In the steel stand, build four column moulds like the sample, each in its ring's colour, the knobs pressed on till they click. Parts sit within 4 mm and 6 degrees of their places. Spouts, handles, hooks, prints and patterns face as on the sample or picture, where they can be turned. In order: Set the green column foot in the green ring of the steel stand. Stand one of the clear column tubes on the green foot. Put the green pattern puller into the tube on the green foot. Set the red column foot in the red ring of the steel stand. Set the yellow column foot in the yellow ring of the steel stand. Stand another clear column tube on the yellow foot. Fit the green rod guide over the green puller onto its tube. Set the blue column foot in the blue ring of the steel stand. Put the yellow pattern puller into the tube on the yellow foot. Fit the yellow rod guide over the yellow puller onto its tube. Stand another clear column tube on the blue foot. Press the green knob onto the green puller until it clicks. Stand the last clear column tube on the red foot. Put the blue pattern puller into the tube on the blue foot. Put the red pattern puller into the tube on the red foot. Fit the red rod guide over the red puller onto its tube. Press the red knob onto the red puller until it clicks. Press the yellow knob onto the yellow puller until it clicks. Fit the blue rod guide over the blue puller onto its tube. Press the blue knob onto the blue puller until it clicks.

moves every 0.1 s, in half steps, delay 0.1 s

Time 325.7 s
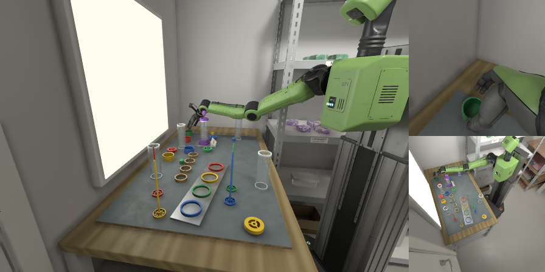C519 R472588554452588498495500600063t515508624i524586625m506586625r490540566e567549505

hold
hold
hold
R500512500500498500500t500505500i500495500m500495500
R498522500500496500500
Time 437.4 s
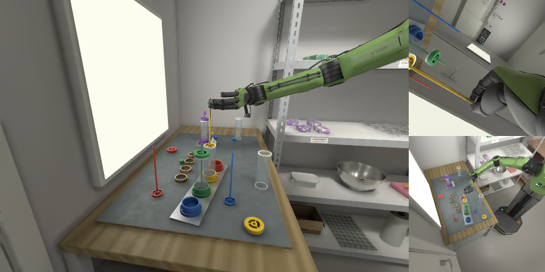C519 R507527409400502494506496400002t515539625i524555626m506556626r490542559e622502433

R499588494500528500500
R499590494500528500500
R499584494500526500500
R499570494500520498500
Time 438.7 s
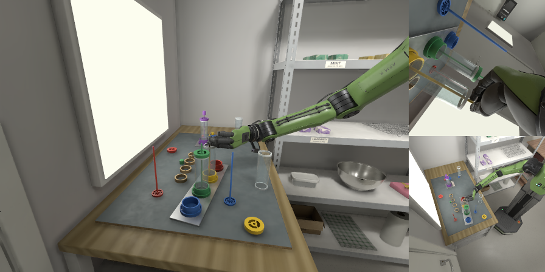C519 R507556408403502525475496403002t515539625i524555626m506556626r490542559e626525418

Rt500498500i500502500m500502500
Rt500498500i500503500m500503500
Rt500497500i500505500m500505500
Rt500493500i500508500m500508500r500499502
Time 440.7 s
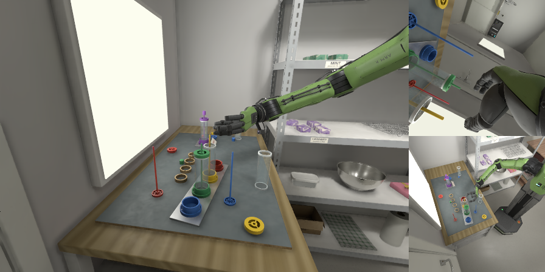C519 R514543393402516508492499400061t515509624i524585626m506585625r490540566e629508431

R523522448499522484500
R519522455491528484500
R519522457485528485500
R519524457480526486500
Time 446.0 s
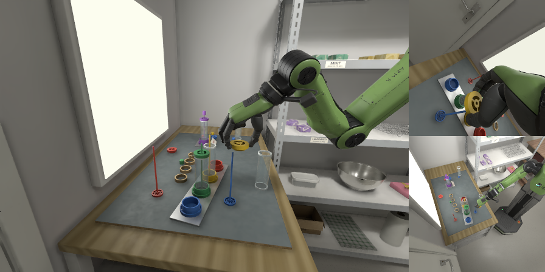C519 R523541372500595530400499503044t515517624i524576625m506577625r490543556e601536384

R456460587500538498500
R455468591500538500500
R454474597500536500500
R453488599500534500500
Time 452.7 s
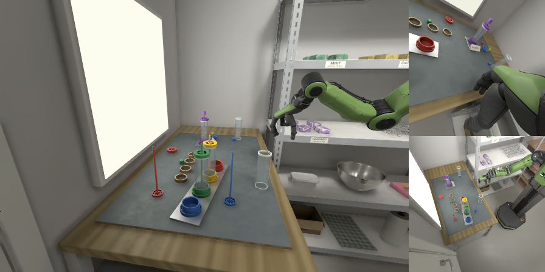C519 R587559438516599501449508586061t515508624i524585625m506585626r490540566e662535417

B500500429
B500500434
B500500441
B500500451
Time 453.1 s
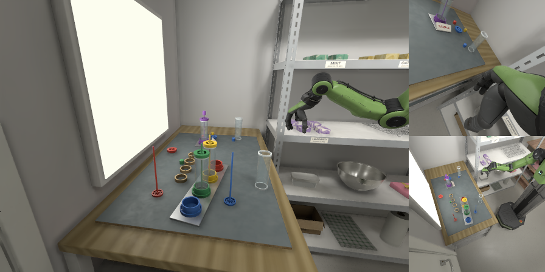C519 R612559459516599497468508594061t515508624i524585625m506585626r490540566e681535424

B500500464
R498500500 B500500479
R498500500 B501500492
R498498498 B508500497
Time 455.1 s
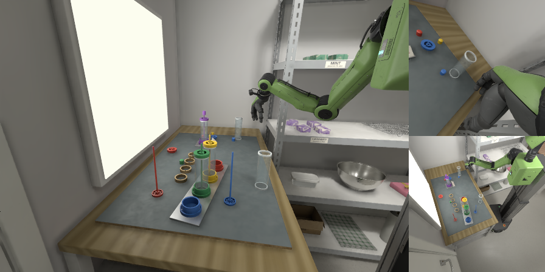C519 R574559502515599494487508599061t515508624i524585625m506585626r490540566e635535453

R502498498
hold
hold
hold
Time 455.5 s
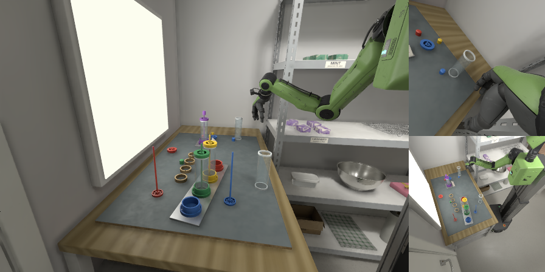C519 R575559502515599494487508599061t515508624i524585625m506585626r490540566e636535453

hold
R497498505t500501500i500499500m500499500
R474490536503498505500t500503500i499498500m500498500
R451482568505498507500t501508500i499496500m500496499r500500498
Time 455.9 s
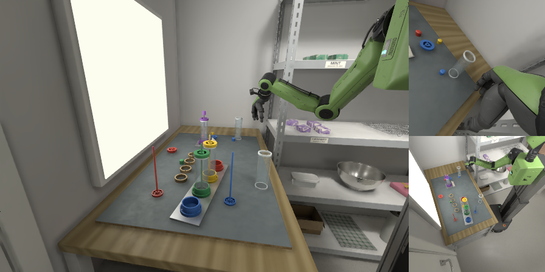C519 R573558505513599495487507599060t515509624i524584625m506584626r490540566e633534454

R444480584504498509500t500502500i500499500m500498500r500500501
R444482584506498511500r500500501
R444486584505498513500m500501500
R447496581503496513500
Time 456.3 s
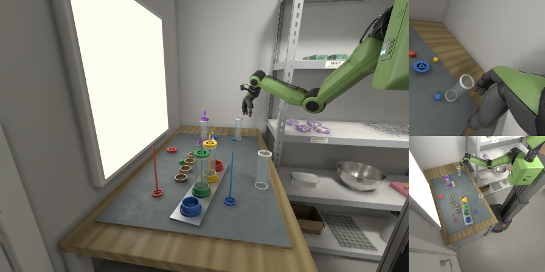C519 R560555524506600498485503599056t515512624i524583625m506582625r490540566e620526460

R456522564504494511500
R470542545503494507500
R487532522501496504500
R499510506
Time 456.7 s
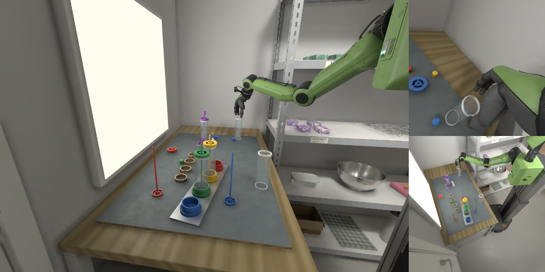C519 R552561534501600498481502598057t515511624i524583625m506583625r490540566e613520462

hold
hold
R500514500502498500500t500504500i500496500m500496500
R500530500504496501500t500505500i500495500m500495500
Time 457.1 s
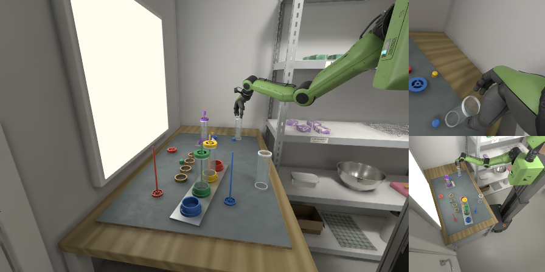C519 R553562534500600500480500598055t515512624i524582625m506582625r490540566e614521462

R502536498502496500500t500505500i500495500m500495500
R500532498500496500500t500504500i500495500m500495500
R500518498t500504500i500495500m500495500
R500506500t500504500i500495500m500495500
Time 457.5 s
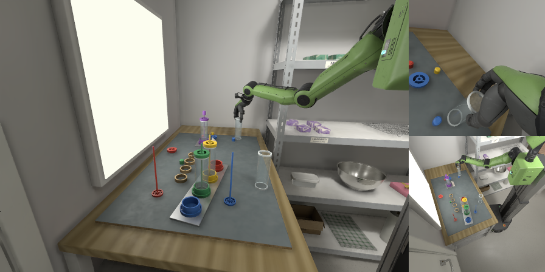C519 R553568534500600500478500597043t515517624i524575625m506576625r490540566e614523460

Rt500499500i500495500m500498500
Rt500505499i500498499m500498499
Rt501518497i499493499m500493498r500500497
Rt502530492i498488497m499488496
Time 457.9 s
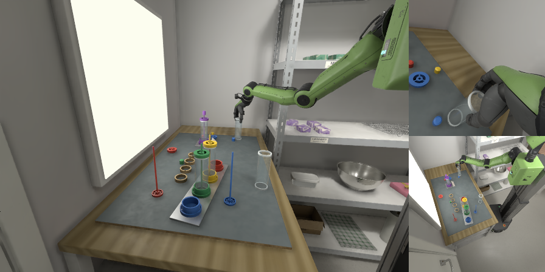C519 R553568534500600500478500598041t515518624i524573625m506574625r490540566e614522461

Rt503532491i498485497m499486496r500500497
Rt503531491i498483496m499484495r500500497
Rr500500497
Rm500484495r500500497
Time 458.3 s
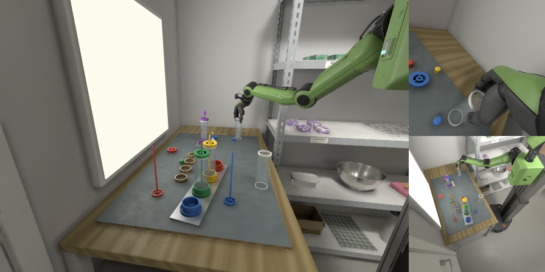C519 R553568534500600500478500598038t515519624i524572625m505573625r490541561e614523461

R498494498r500500497
R497470487
R493448472t503532490r500501497
R487450442502492498500
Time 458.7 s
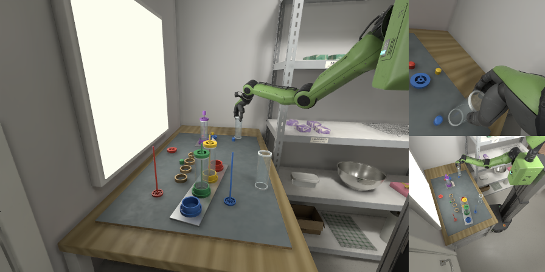C519 R552563531500600500478499598038t515519624i524572625m506573625r490541558e615523460

R479468412500482498500
R476488397500476498500r500501499
R475500395500472498500
R473506394498470500500
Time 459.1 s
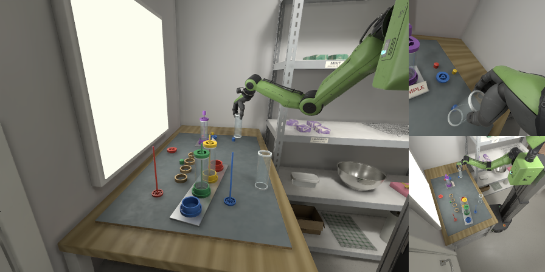C519 R548559511501600502462499592038t515520624i524572625m506573625r490542556e619532452

R473508403498472500500
R484504438498482500500
hold
R496500497
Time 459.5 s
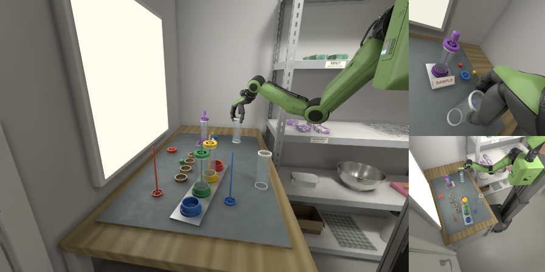C519 R545559497501600501449499586038t515520624i524572625m506573625r490542556e620537446

hold
hold
hold
R498498498
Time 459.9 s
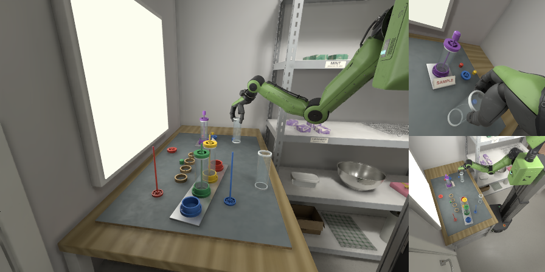C519 R544560497501600501450500586038t515520624i524572625m506573625r490542556e619537446

R498498498
hold
hold
B500500503
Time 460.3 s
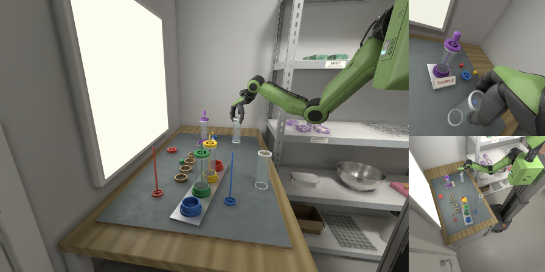C519 R544560497501600501450500586038t515520624i524572625m506573625r490542556e619537445

B500500511
B500500523
R498500498500500500500 B501500535
R496500497 B501500546
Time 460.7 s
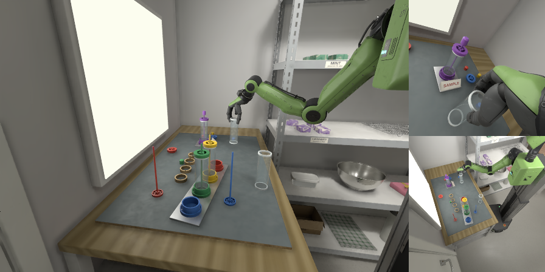C519 R536560491501600500444500583038t515520624i524572625m506573625r490542556e614537444

B502500555
R498498498 B502500563
B502500569
B501500573
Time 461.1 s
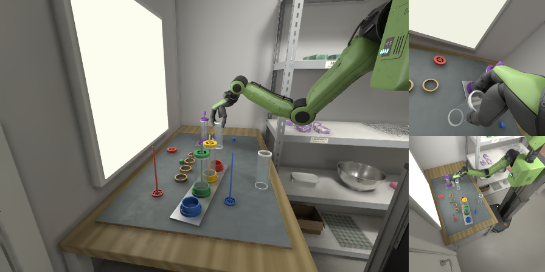C519 R511560469501600500430500571038t515520624i524572625m506573625r490542556e597537438

B501500575
B502500576
B502500575
R498498498 B502500573
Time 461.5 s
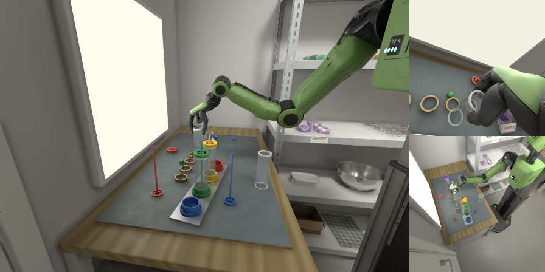C519 R488560437500600501415500553038t515520624i524572625m506573625r490542556e578537426

B502500567
B501500559
R502498500 B501500551
B501500542
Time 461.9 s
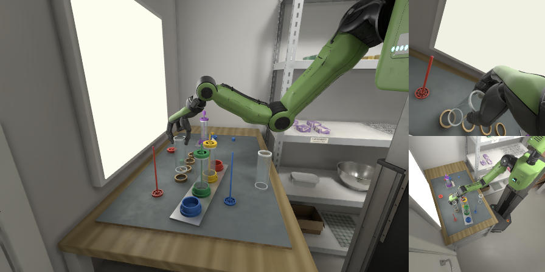C519 R475560408500600501407500536038t515520624i524572625m506573625r490542556e566537414

Rt502531491r499501499 B501500531
R500500502 B500500519
B500500507
R504498503
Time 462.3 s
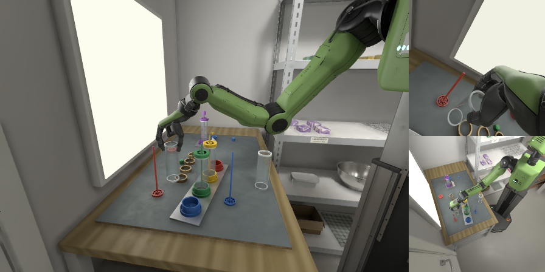C519 R472560397500600501405500530038t514520624i524572625m506573625r489543555e562537410

hold
hold
hold
hold
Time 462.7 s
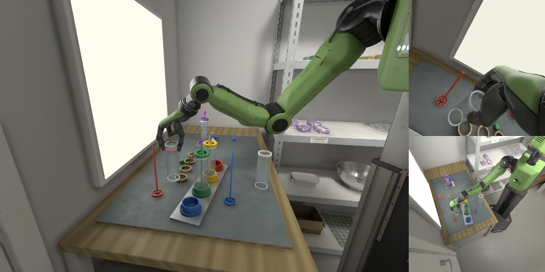C519 R472560398500600501405500530038t514520624i524572625m506573625r489543555e562537410

R522482462500486500500
R542466425500474500500
R551462408500468500500
R552466407498466500500
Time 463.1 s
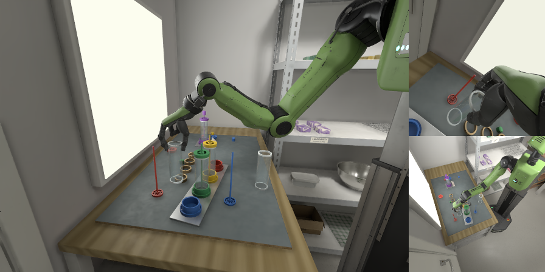C519 R479554385500600501401500515038t514520624i524572625m506573625r489543555e565540404

R549474408498466500500
R546488414498466500500
R536516432498472500500
R526538454498480500500
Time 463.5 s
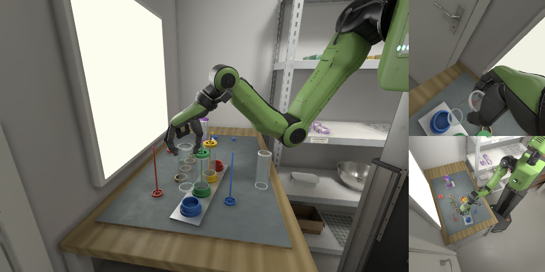C519 R489553368500600500400500490038t514520624i524572625m506573625r489543555e571544392

R513532476
hold
hold
hold
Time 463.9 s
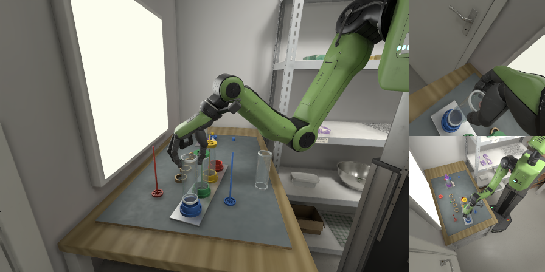C519 R490557365500600499401500486038t514520624i524572625m506573625r489543555e574545390

R502506498502498500500
R504512501502496500500
R502518500
R500518500
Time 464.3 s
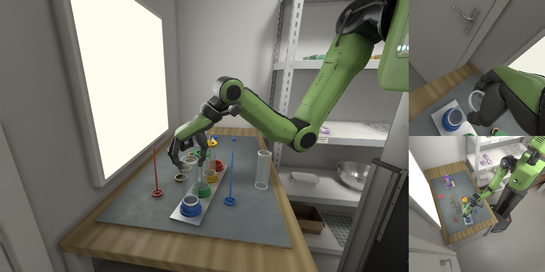C519 R491559365500600500401500485038t514520624i524572625m506573625r489543555e575546391

R500512500
hold
hold
R502512500t504535488i498482495m500482494
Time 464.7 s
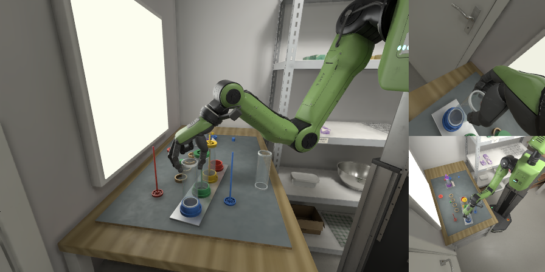C519 R491560365499600500401499485038t514520624i524572625m506573625r489543555e576546391

R502524500t505536488i498481495
R500528500
R500530500500498498500
R500530500
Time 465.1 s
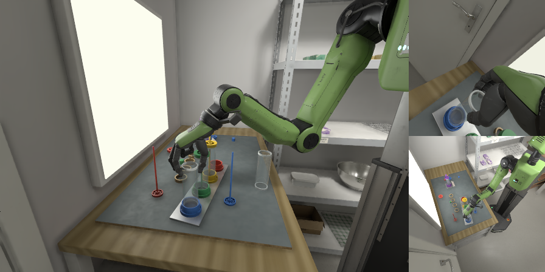C519 R491564365499600500401499484038t515520624i524572625m506573625r489543555e578547391

R500528500
R502522500
hold
hold
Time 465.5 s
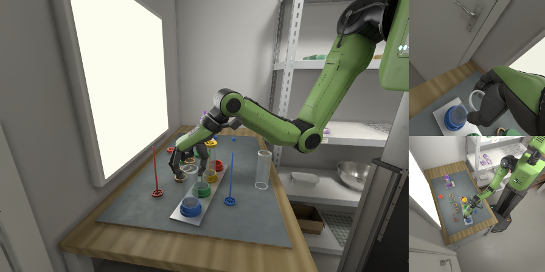C519 R491566365499600500401499484038t515520624i524572625m506573625r489543555e578547391

R500508502t503528492i498486497m500486496
R500498502t501510498i499495499m500495499
R500496502500500498500t500499500i500501500m500501500
Rt500498500i500502500m500502500
